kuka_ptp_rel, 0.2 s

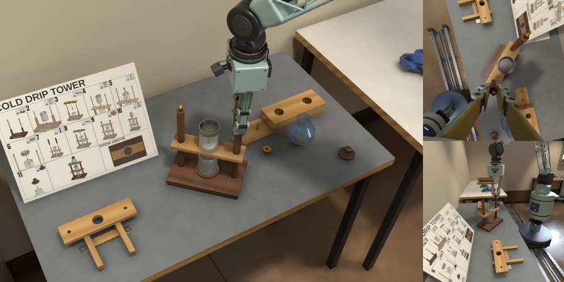R joints 1 29 106 0 45 -41, 752 -9 251, 1 0 -100, 65 -76 0, 19. Torso joints 27. Base. Camera 300 892 1275, 35 -58 -74, -84 -54 3

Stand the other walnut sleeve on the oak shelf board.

PTP_REL {A1 -0.01, A2 0.02, A3 -0.03, A4 0.06, A5 0.03, A6 -0.03}
GRIP(35.5)
